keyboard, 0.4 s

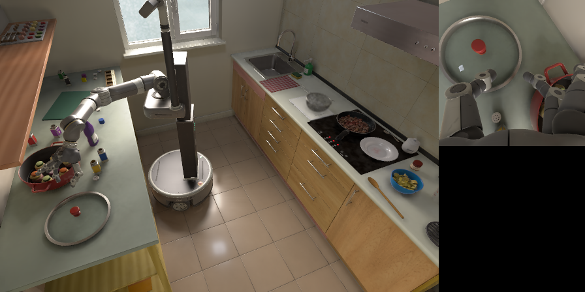R -755 978 792, -23 81 -53, -96 -11 26, 55, tips 0 -45 176, 30 121 160, 0 34 177, -30 121 160. Base. Camera 1122, 0 68 73, 100 0 0

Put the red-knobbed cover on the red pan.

> d27 f7 s42 k2 e2 x1 thumb 0 4 0 index 0 0 -1 middle 0 1 0 ring 0 1 0
